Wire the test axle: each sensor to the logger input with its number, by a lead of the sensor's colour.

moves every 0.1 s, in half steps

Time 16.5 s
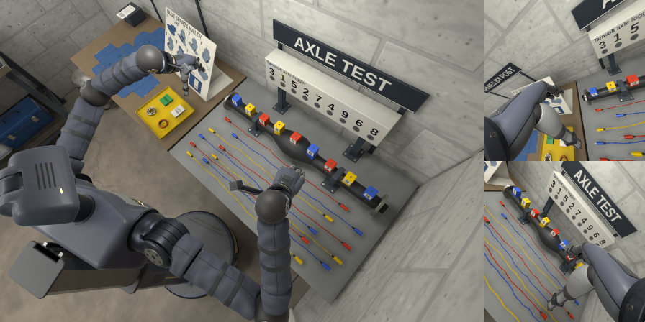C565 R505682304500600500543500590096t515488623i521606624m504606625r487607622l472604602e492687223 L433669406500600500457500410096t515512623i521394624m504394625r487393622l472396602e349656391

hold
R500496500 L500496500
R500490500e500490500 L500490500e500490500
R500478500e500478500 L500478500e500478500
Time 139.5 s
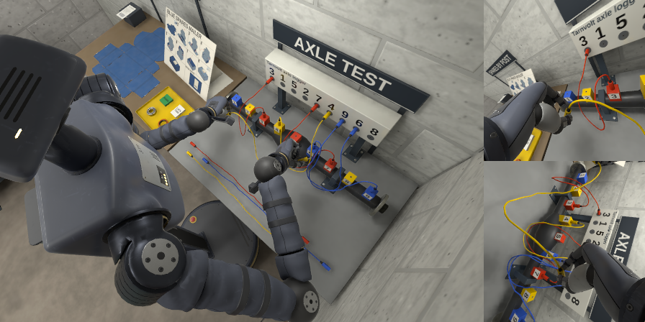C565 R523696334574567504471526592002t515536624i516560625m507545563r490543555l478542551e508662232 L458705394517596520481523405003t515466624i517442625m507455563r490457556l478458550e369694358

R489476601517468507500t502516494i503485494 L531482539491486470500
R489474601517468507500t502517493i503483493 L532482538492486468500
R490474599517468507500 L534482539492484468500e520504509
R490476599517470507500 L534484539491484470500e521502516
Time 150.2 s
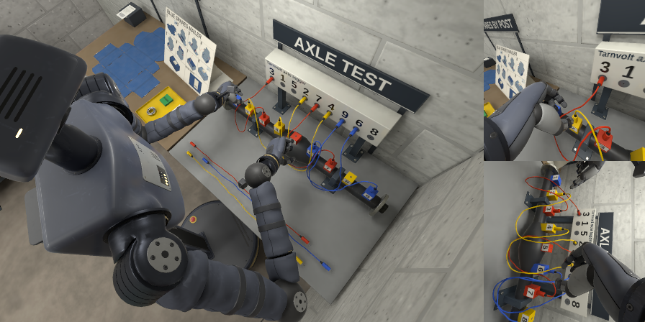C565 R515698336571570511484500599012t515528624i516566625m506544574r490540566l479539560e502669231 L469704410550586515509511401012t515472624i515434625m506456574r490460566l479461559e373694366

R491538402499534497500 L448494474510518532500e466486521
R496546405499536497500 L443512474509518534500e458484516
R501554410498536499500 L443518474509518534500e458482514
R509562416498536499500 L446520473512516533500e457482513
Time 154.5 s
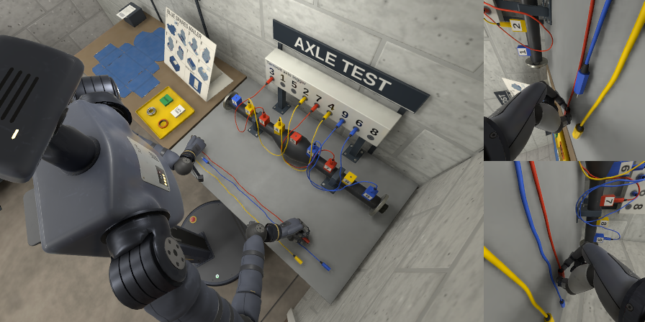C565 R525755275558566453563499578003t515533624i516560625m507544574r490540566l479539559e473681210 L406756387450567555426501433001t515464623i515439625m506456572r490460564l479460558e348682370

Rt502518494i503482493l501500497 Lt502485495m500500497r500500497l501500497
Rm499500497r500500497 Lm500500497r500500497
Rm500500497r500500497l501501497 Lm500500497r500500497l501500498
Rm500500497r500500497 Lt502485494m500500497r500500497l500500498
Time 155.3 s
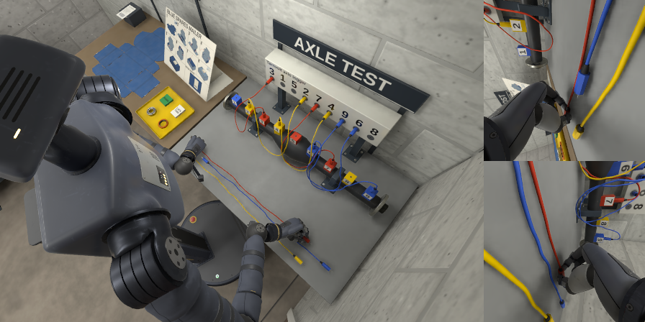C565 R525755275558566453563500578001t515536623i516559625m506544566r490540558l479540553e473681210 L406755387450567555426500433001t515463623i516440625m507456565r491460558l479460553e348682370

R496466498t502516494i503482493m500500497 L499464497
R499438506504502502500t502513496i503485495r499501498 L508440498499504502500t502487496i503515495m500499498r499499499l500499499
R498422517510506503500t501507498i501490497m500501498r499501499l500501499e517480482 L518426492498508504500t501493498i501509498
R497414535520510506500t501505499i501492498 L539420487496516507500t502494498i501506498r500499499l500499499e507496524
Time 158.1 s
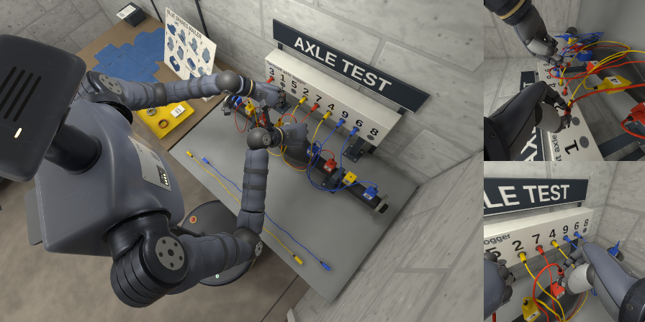C565 R523698366514579560599491489003t515534624i516559625m507545563r490543556l478542551e476689265 L510692397550567554427499568001t515465624i516441625m507455563r490457556l478458551e395678402

R508566527520508506500t501511497i501490497 L542556545498514495500
R506562510512506504500t501513496i502488496 L529552531501508498500
R504546502506504501500t502514495i503486495 L518542517500506500500
R501526498504502500500t502512496i502488495 L510522507t503486495i502513495
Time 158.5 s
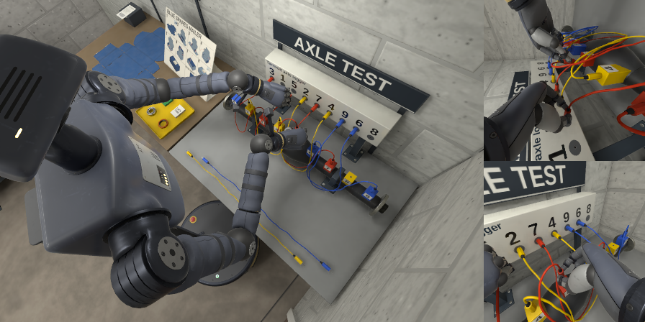C565 R524710369514575565599494485002t515535624i517558625m507545563r490543556l478542551e471691265 L516702402554567551431500573001t515465624i516441625m507455563r490457556l478458551e397676405

Rt502507498i501493497 Lt502492497i501508497
L497502501t502494498i501506498
Rt501507498i501493498
Lt501493498
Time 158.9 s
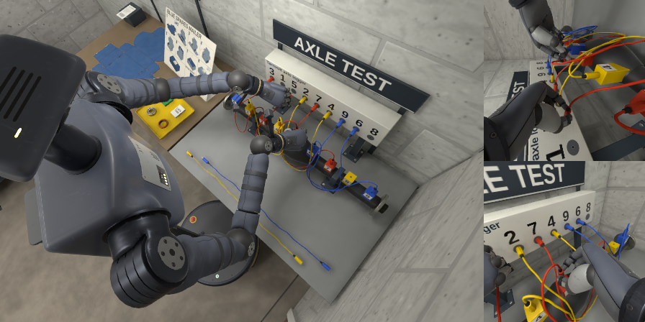C565 R524710369514574566599495485003t515534624i516559625m507545563r490543556l478542551e470691265 L516702403554567551432500573002t515465624i516441625m507455563r490457556l478458551e397676405

hold
hold
hold
R499502497500500504500 L502496501496496503500
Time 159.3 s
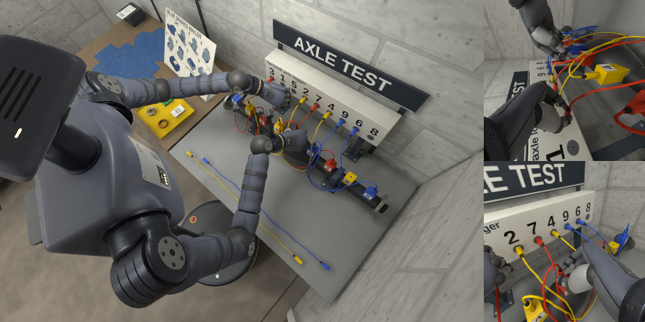C565 R524710369514574566599495485003t515534624i516559625m507545563r490543556l478542551e470691265 L516702403554567551431500573002t515465624i516441625m507455563r490457556l478458551e397676405

R498506495502500510500 L505492503495494504500
R498508495 L507494504
R499508497500500504500 L504498505499498502500
R500506500e506498497 L503500506
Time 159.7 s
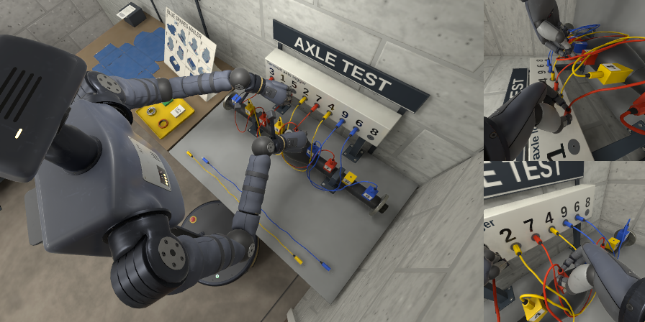C565 R524712368510574566599500484003t515534624i516559625m507545563r490543556l478542551e470691264 L517701404551570551429500571002t515465624i516441625m507455563r490457556l478458551e399676405

R500506500 L503500506
R500508500 L504500505
R500506500 L505498503
hold
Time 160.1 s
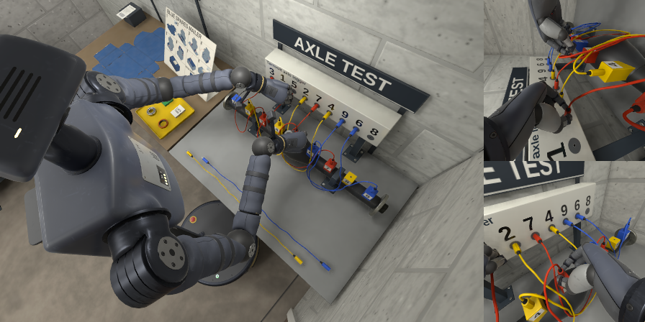C565 R524713368511574566599500485003t515534624i516559625m507545563r490543556l478542551e471691264 L518701405551570551429500571002t516465624i516441625m507455563r490457556l478458551e400675405

L501500503
R500502500
hold
Lt501490497i501509497
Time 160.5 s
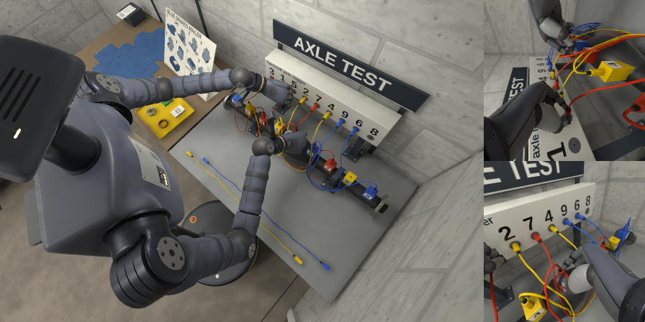C565 R524713368511574566599500485003t515534624i516559625m507545563r490543556l478542551e471691264 L518701405551569551429500571002t516465624i516441625m507455563r490457556l478458551e400675405

R500506500t502508498i501491497 L503502504t501486496i502513496
R502512501 L506502510t501484494i502515494
R502516501t502509497i501490497 L509502514t502482493i503517493
R502518501497500501500t501512496i502489496 L510502515t501480492i503519492
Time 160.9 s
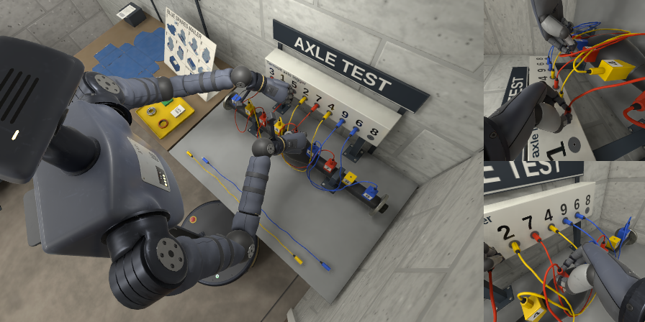C565 R524714368511574566599499485003t517534624i516558625m507545563r490543556l478542551e471691264 L518701405551570550429500571001t516464623i516441625m507455563r490457556l478458551e400675405

Rt500515495i502487495
R503514504t500516494i503485494 L508502511t501481493
Rt500518493i503483493
Rt500520492i503481492
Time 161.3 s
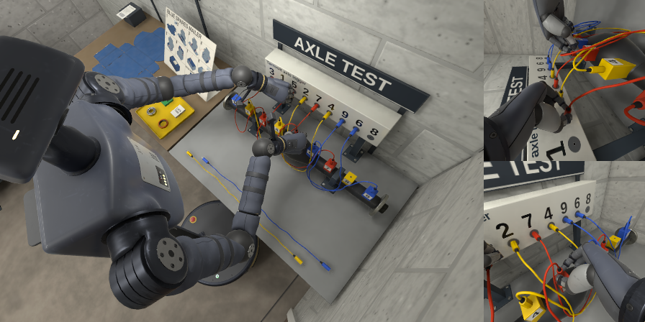C565 R524715368511575566599499485002t517535623i516558625m507545563r490543556l478542551e471691264 L519702406551570550430500571001t516464623i516441624m507455563r490457556l478458551e401675406

hold
hold
hold
hold
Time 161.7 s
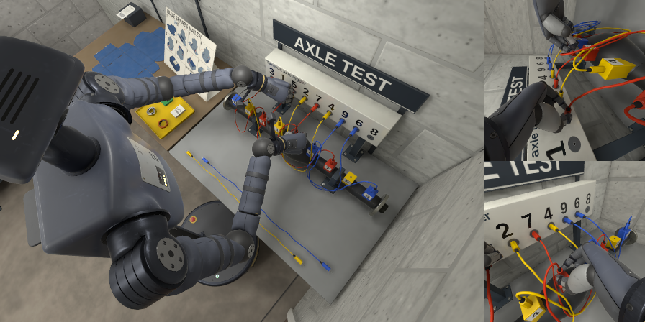C565 R524715368511575566599499485001t517535623i516558624m507545563r490543556l478542551e471691264 L519702406551570550430500571001t516464623i516441624m507455563r490457556l478458551e401675406

hold
hold
R502502501t500516495i503484494 L502500501t501484494i503515494
R500496500t500506498i501494498 L497500496t500494498i501506498
R499488502499500497500t500499500i500501500 L496502491501502498500t500501500i500499500
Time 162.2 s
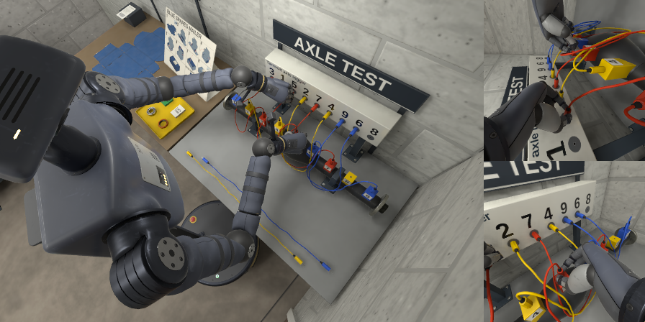C565 R524714368510575565599500485002t516534624i516558625m507545563r490543556l478542551e471691264 L518702406551569551429500571002t515464623i516441625m507455563r490457556l478458551e400675405

R498482504501500494500t501498500i500502500 L491504486504504497500t500502500i499498500
R498476504501500494500t501499500 L487504482504504497500t501501500
R499478502501500494500 L486502484504504497500
R499486502 L491500491
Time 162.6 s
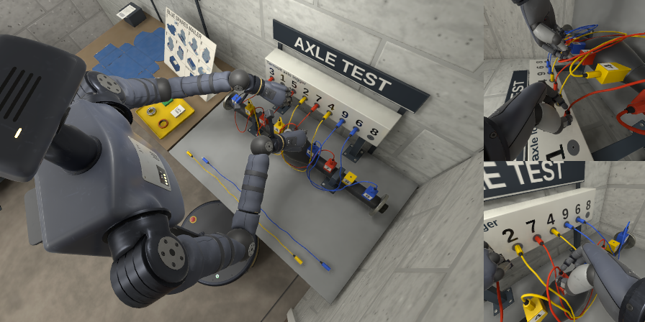C565 R524710369514574565599495485005t517533624i516560625m507545563r490543556l478542551e470691265 L516702403554567551431500573005t516467624i515439625m507455563r490457556l478458551e398676405

Rt499499500i499501500m500499503r500499502l500499502 L499502497501500498500t500501500i500501500m500500502r500501501l500501501
Rt499498500i499502500m500500504r500499504l500499503 Lt500502500i500499500r500501502l500500503
Rm500499508r500497505l501497504 Lt500503501m500501507r500502506l501502505
R500500500t499503501i500498501m500499509r500498508l501498507 Lt499498501i500502501m500501510r500502509l501502507
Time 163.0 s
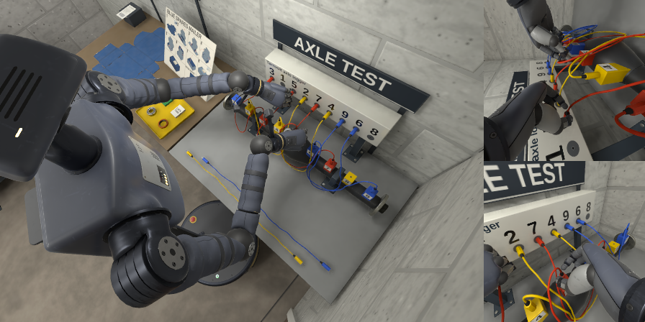C565 R524710369514574566599495485007t516531624i515562625m507544567r490541560l478540554e470691265 L516702403554567551431500573006t516468624i516438625m507455566r490458559l478459554e397676405

R502498501r500499506 L499502497
R504498505498498499500t499504500i500496500 L500504496499500502500t499495500i500504500
Rt500506500i501494500 L502506496t500494500i501506500l500500501
R504502502500500500500i501494500 L504502500t500496500i501506500
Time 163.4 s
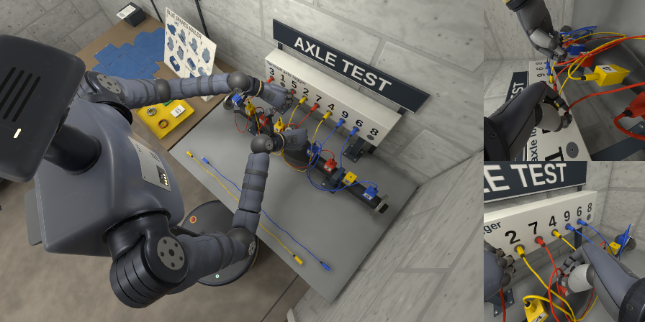C565 R524710370514575565599494486000t515535625i516558626m507543574r490540566l479539560e471691266 L516703402554567551431500573001t515465625i516442626m507456574r490460566l479461559e397676404

R502508496t500499500i501494500 L505496507t500500499i501505500
R501516494499500502500t500503499i501497499 L507494513t500497499i500504499
R503524495496500503500t500508497i501494497m500500499r500500499l500500499e505500496 L512496520501500498500t500492498i501506498m500501499r500500499l500500499
R504534497494502503500t499514496i501491496m500500497r500500497l501500497e504500500 L518498526501498498500t499487496i502509496m500500497r500500497l501500497
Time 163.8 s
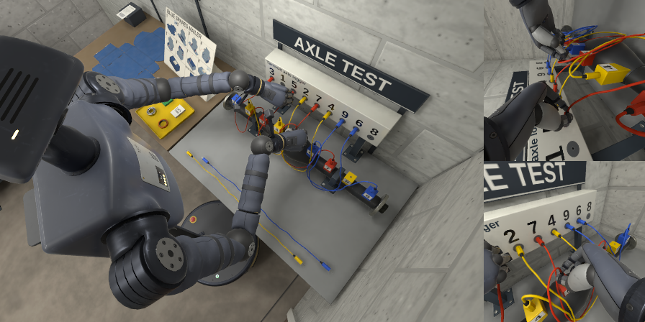C565 R524711369513574565599495486000t518536625i517555626m507543574r490540566l479539559e471691265 L517702403554567551432500573000t518464625i516445626m507456574r490460566l478461559e398675405

R504540500494502503500t498513496i501489496 L521498532t498486495i502512495
R504550502493500505500t496507498i501492498m500500497r500500497l501501497 L525500538t496488496m500500497r500500497l501499497
R504558505492500507500t498506498m500500497r500500497 L527502546504498497500t497488496m500500497r500500497
R506562506490502506500m500500497l500501498 L533502554505496496500m500500497r500500497l500500498
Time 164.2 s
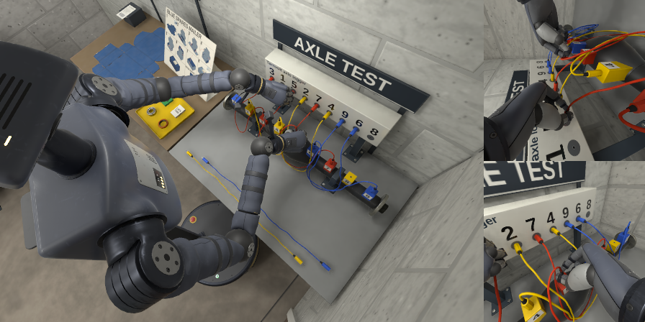C565 R524712369513575565599495485000t519537624i517556626m507543570r490540562l479540556e472691266 L518702404554567551431500573000t519462624i517444626m507456570r490460562l479460556e400674406

R508572506489502508500 L536508556t497490497i501511497m500500497r500500497l500500498
R507580508488502510500t496508498i500491497m500501498r500501499l500501499 L539508562t496492498i500508498m500500497l500500498
R511546513t495511497i501486495m500501498r500501499l500501499 L538508564
Rt497513496i502486495m500501498r500501498l500501498 Lt495492497i502515495r499498499l500499500
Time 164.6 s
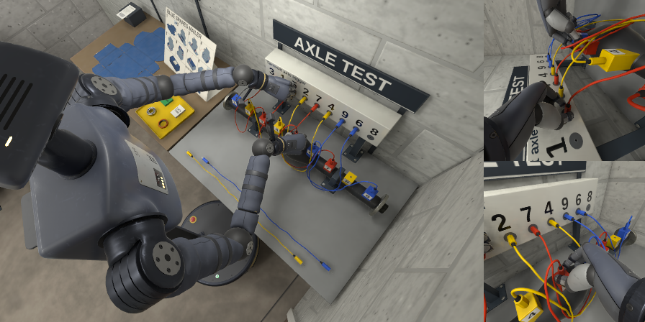C565 R525719369513577563599497484002t519533626i516556626m507544567r490541560l479541554e471691267 L522702409555566551431501572000t519464625i516440627m507456566r490460559l479460553e402673407

R503534506494500503500t497516495i502487496m500500497r500501498 L510506528503496499500t497489496i502514495l500499500
R502534508 Lt497487496i502516495m500499499l500499499
Rm500500498r499501498l500500498 Li502518494m500499498r500499498
hold
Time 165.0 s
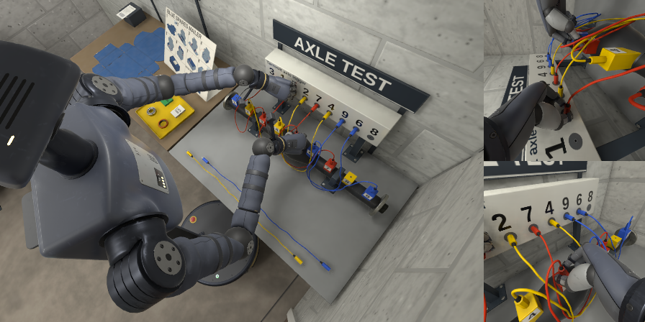C565 R525719369513577562599496484001t520534625i517556626m507544564r490542558l478541552e471691267 L521702409555566552431501572001t518463625i516439627m507455565r490458558l478459553e402673407

R504534505 L513506527
R504532505i501488495m500501499r500501499l500501500 L512504524
R503524504496500503500 L505502512500498500500t499488496m500500499r500499499l500499499
R502514501497500501500 L498498499500500500500t499491497i502513496l500500499
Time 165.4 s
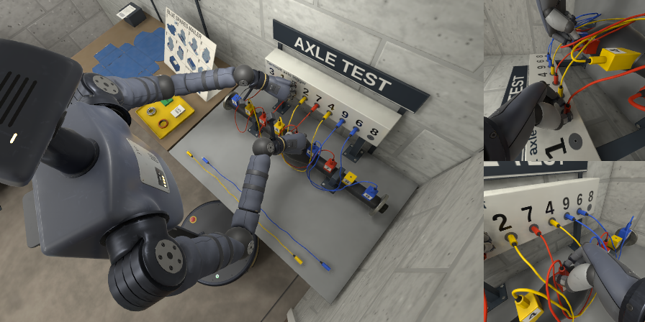C565 R525719369512577563599496485001t519535625i517556626m507545563r490543556l478542551e471691267 L521702409555566552431501572001t518463625i515440627m507455564r490457556l478458552e402674407

R501504498 L497498496t500497499i501505499r500500499
R499496497500500500500t498511497i501491497 Lt500501500i500499500m500500501r500501501l500501501
R499494497t500504499i501497499 Lt500502500i500498500
Rt501499500i501501500 L496496498t500503500i500497500
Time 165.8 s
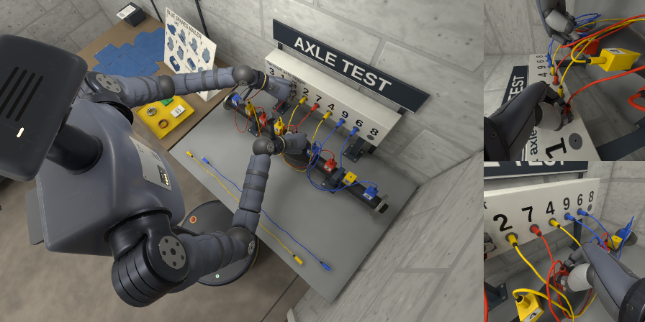C565 R525718369512577562599497485002t518534625i517557626m507546563r490543556l478542551e470691266 L521702409554566552431501572004t518465625i515437627m507455564r490458557l478459552e401674407

R502496496t501498500i500502500 L491486491t500504500i499496500
R501498494t501497500i500503500 L483472482500498500500t499507500i499494499m500500502r500501504l501501503
R498486487498500499500t500496500i499504500e508498489 L474454472500496500500t498505499i500497498m500501506l501501504
R493468483t498494499i499508500m500498504r500499502l501498503 L466440466500492500500i500499499m499501505l501501502
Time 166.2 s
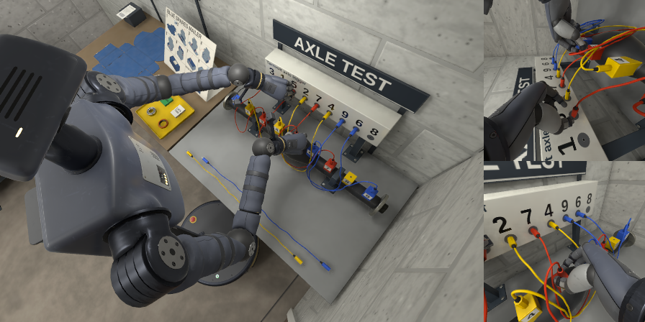C565 R524716367513577562599496485009t519529625i516561626m507545563r490543556l478542551e471691265 L517694405554566553429501571012t517471625i515433626m507456568r490459561l478460555e399674407

R493442483496498498500t497495499m500499504r500498506l500499503 L455436458501486503500t498501500i500501500m499499504r500500502l500500502e484514487
R494428481492496498500t497499499m500500505r500499504l500499504 L442442451502482505500i500501500m500500502r500500502e489520478
R497426467485492494500m500500503 L433466448504474509500m500500502r500500502l500500502
R500438450477486492500m500498505r500500502l501498504 L426492451504468514500m500500502r500500502
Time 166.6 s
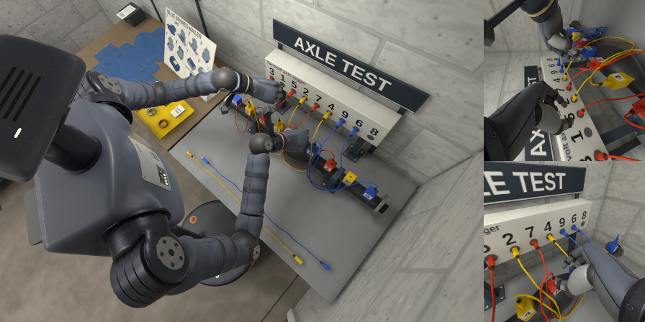C565 R523702361513582556599492490013t516527624i516566626m507544569r490541561l478540556e474690262 L504685395542567561419496559012t515472625i515433626m506456571r490459563l478460557e396678403

R506466430471484491500t499501500i499499499 L426514456505466516500i500501500m500500502r500500502l500500502
R509492419470484488500m499499504r500500502l501499503e536490437 L430524458507466517500m500500502r500500502
R510512414468484487500r500500502e531488426 L431530459507468517500l501500501
R510518414467482489500m500501502r500500502e526486426 L431530459507468517500m500501501r500501501
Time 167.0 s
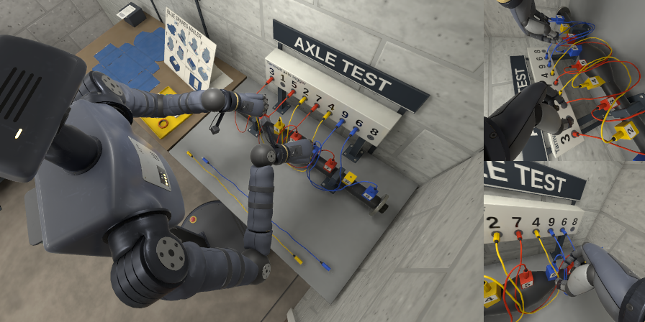C565 R525701344514591538598483504011t515528624i515566625m506542573r490541564l479539559e481688250 L488690387518568571409484538012t515472625i515434626m506456573r490459565l478460559e394685394

R510522414469482490500m500501501e520484424 L430532460507466517500l501501501
R510522414469484490500m500501501r500499501e518480424 L429532462507466517500
R511520415470484488500r500499501e517476425 L429534462507468517500
R511522415468484487500e516474424 L429536462505468516500
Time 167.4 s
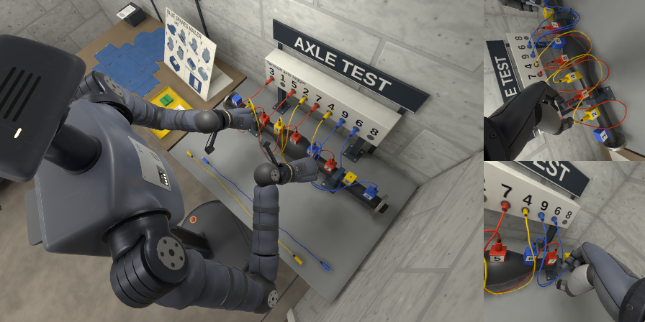C565 R528705325518597518595478521012t515528624i515566625m506543574r490540566l479539559e485684234 L472696379493565575405473514012t515472625i515434626m506457574r490460566l479461560e392690383

R510524414467484489500 L429540462505466512500e474526434
R510526414469484490500 L429546467505464507500e451528406
R511530415469482490500 L429554471505464503500e426524388
R510534417470482488500 L430558474506464497500e419510402
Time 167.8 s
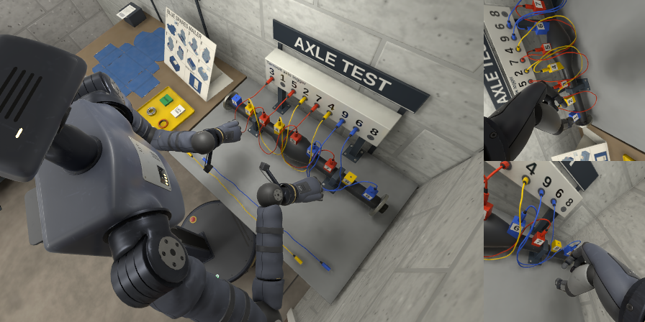C565 R530711306525597498590477538012t515528624i515566625m506543574r490540566l479539559e488677218 L456706372471563572406469488011t515472625i515434626m506457574r490460566l479461560e382696365

R511538420470484488500 L434560478507466490500e425496437
R514542423468484487500 L440562484508468486500
R516546424467484489500 L445564489507468483500
R515548426469484490500 L446564487507468483500
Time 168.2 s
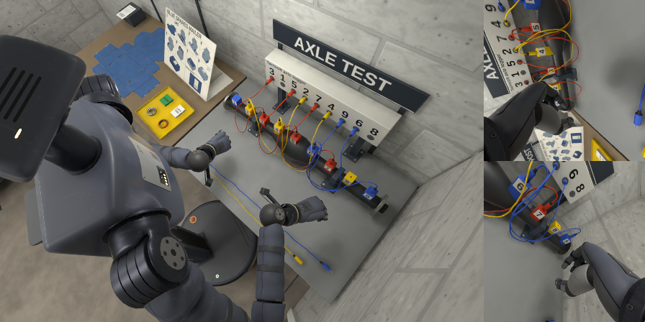C565 R534720288534592480582481554012t515528624i515566625m506543574r490540566l479539559e487670206 L443720369460563567409480464011t515472625i515434626m506457574r490460566l479461560e367694355

R514548423469484490500 L444564486506468485500
R514548423470482488500 L445562484506468485500
R514548423468484487500 L444564486507468483500
R514550423468484487500 L446566487507470483500
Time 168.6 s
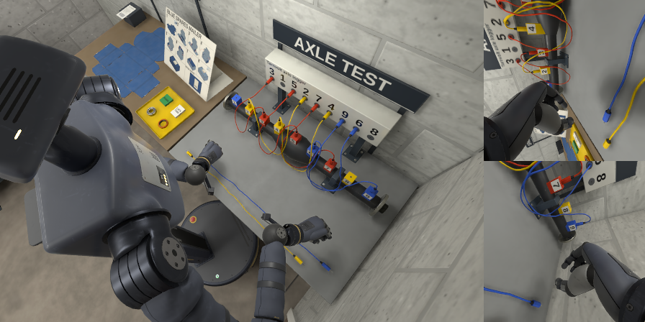C565 R537730271545582465574488567012t515528624i515566625m506543574r490540566l479539559e485664198 L430733365453565560418493443011t515472625i515434626m506457574r490460566l479461560e358691349

R516550424470484488500e496476478 L451566490505474487500e484492492
R513552425471484491500 L462564491504478488500e496498503
R513552434473486490500 L478554495502486492500
R509554446477488492500 L490542497
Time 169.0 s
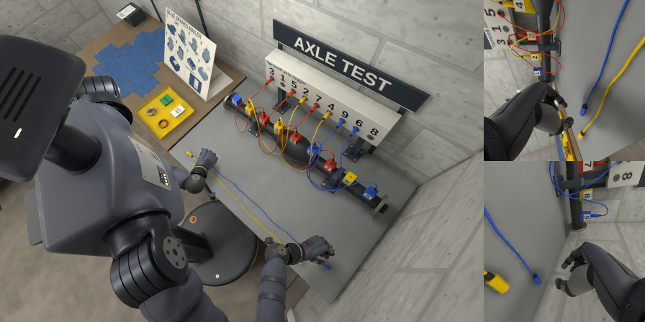C565 R540740256556570455565498576012t515528624i515566625m506543574r490540566l479539559e484661194 L423746363450567555426500433011t515472625i515434626m506457574r490460566l479461560e356690347

R506550467487492495500 L496522498498498499500
R501540485 L500508500
R500522496498500499500
R500508500
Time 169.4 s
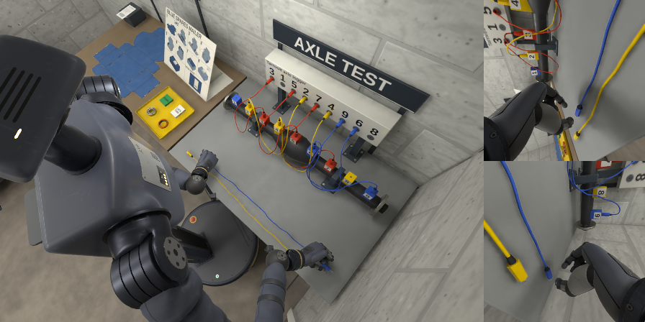C565 R541747252558567453563501578012t515528624i515566625m506543574r490540566l479539559e482663195 L423748363450567555426500432011t515472625i515434626m506457574r490460566l479461560e357690347

hold
hold
R499510497 L498510504
R499522497t500504500i500497500 L497522505t500496500i500504500
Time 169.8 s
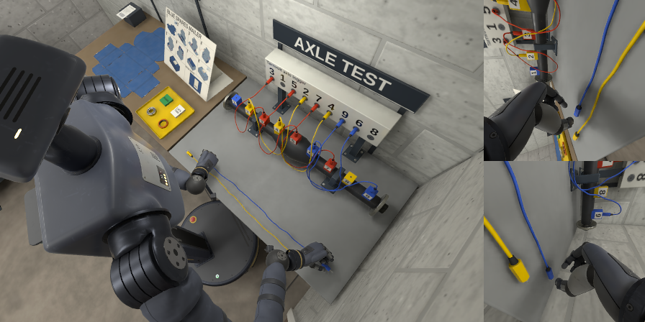C565 R541749252558567453563500578012t515528624i515566625m506543574r490540566l479539559e482664196 L423749364450567555426500432011t515472625i515434626m506457574r490460566l479461560e357690347

R499532497502502501500t500505500 L497530505502502501500t500493498i500506498l500500499
R499534497i501496500 L498532504t500496500i500504500l500499500
R499528497t500505499i501496499 L501528503t500493498i501507498l500500499
R498522499t499500500i500499500 L500520500t500501501i500500501l500500501
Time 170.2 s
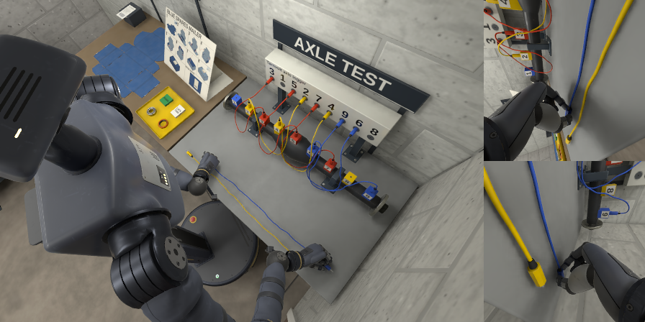C565 R541755252557567453564500577004t515533624i516561625m506543574r490540566l479539559e481667198 L423755365450566556426500433002t514466624i516440625m506457574r490460566l479461559e358691347

R500512500t500505499i500496499m500500499 L500512500
Rt502513496i501490497m500500497r500500497l500500498 L500506500i500498500
Rt503519493i503483494l501500497 Lt501493498i501505498l500500499
Rm500500497r500500497 Lt502486495i502513496m500500497r500500497l501500497
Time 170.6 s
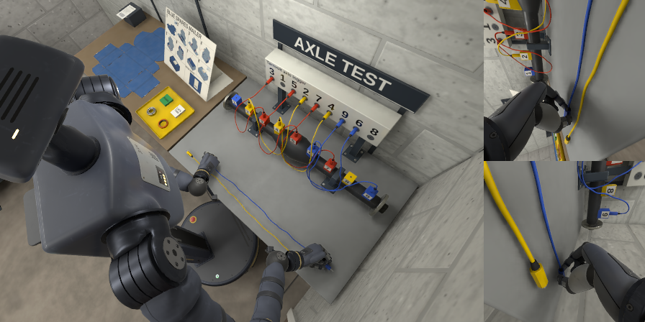C565 R541755252558567453564499577000t515536623i516560624m506544572r490540563l479539557e480668199 L423756365450566556426501433002t514466624i516440625m506457574r490460566l478461559e359691347

Ri503483494m500500497r500500497l501501497 Lt503480492i503519493
Rm500500497 Lt502482493m500500497r500500497l501499497
Rm500500497r500500497l500500498 Lm500500497r500500497l501500497
Rm500500497r500501497l500500498 Lt502483494m500500497r500500497l500500498
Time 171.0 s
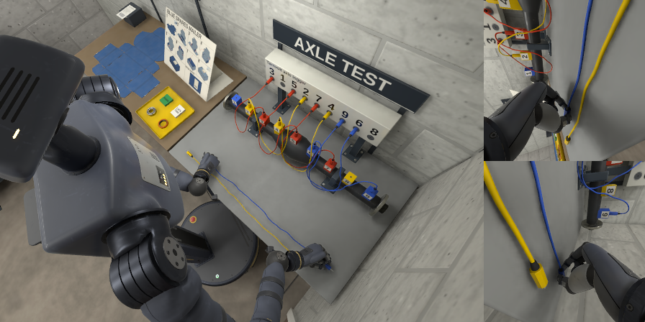C565 R541755252558567453564499577001t515536623i516560625m506544568r490540560l479540554e480668199 L423756365450566556426501433001t514464623i516441625m507456570r490460561l479461555e359691347

Lm500500497r500500497l500500498
Rm500500497r500501498l500501498
Lm500500497r500499497l500499498
R498496499 L499496497
R498476499m500501498r500501499l500501499 L499482497m500500497l500499498
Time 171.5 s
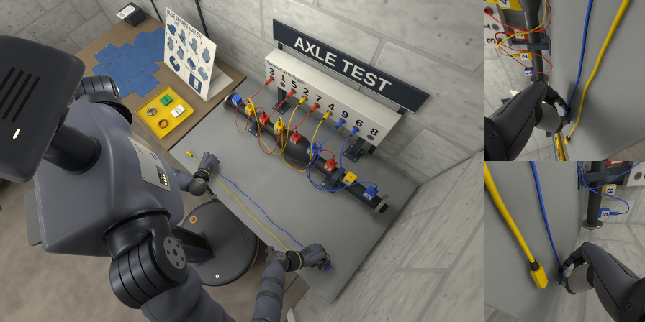C565 R541755252557567453564500577001t515536623i516560625m507544565r490541557l479541552e480668198 L423755364450566556426500433001t514465624i516441625m507456566r490460558l479460553e359691347

R498450504499498502500t502513496i502486495 L501460503498498499500t502486495i503515494m500500497r499499499
R494428515497494501500t502507498i501491497m500501498r499501499l500501499e519460476 L502442508498498495500t502491498i502509497m500499498
R485420537495488502500t502505499i501493498r499501499 L505430516497496489500t501493498i501507498r500499499l500499499
R474422561489482503500t501507498 L511426526494492481500m500499499r500498499e482490520
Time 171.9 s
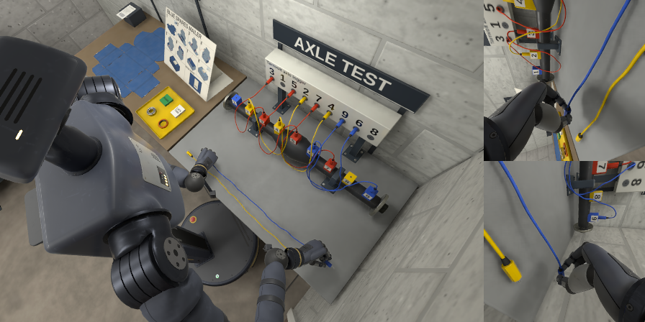C565 R539742255559567454560502580003t516535624i516560625m507545562r490542556l478542551e484661194 L423744366452569554427502432002t514466624i516441625m507455563r490459557l478459551e355690348

R468430581486476504500t501507498i501494498r500501499 L518430534493486476500e486490522
R465440590486474504500 L519440540492486473500
R463446594486472504500 L519448540492486473500
R462446593486470506500i501493498 L518454539492486473500
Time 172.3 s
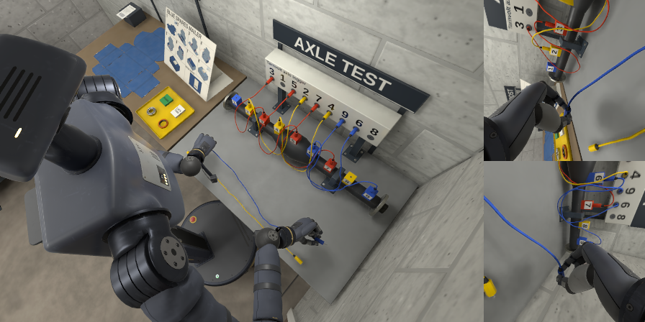C565 R532728274565564459544512589003t516535624i516560625m507545562r490543556l478542551e487662198 L428731373462581545435511425002t514466624i516441625m507455562r490457556l478458551e352688352

R463446591486470506500 L518456539492486473500
R463446591486472506500e531520553 L518458539493486471500
R463446594486472504500e535520562 L519460540493486471500
R463446594486470504500 L519460540493486471500
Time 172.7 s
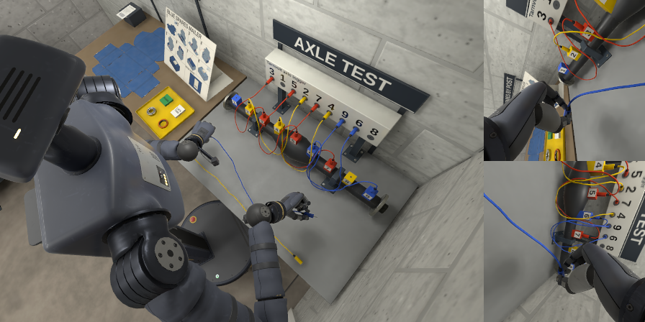C565 R524717294570563467524523594003t516535624i516560625m507545562r490543556l478542551e494666209 L432723381475590536447519417002t514466624i516441625m507455562r490457556l478458551e351687355

R464446592486470506500 L519460540493486471500
R463446591486472506500 L518460539493486471500
R463450594490472506500 L519462542490486472500
R466454597494472506500 L520464543490486472500e507502517
